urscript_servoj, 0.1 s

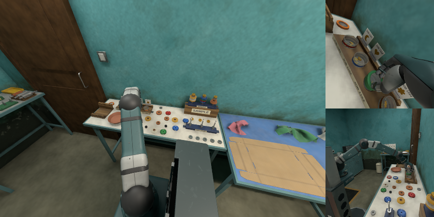R joints 68 51 67 24 0, 346 -677 867, 1 -2 -100, 37 -93 2, 24, tips 15 27 125, 21 66 125, 4 66 125. Torso joints 534. Base. Head -79 39. Camera -45 90 1497, 14 -76 -63, -98 -19 0
servoj([1.1913, 0.8851, 1.1704, 0.4195, 0.0046])
rq_move(190)
set_thumb([0.015, 0.027, 0.125])
set_index([0.021, 0.066, 0.125])
set_middle([0.004, 0.066, 0.125])
set_torso([0.534])
set_base([0.000, 0.000, 0.0000])
set_head([-1.3846, 0.6854])

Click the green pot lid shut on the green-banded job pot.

servoj([1.1913, 0.9041, 1.1728, 0.4032, 0.0026])
rq_move(192)
set_index([0.021, 0.066, 0.126])
set_middle([0.004, 0.066, 0.126])
set_base([0.000, 0.000, 0.0001])
set_head([-1.3835, 0.6855])
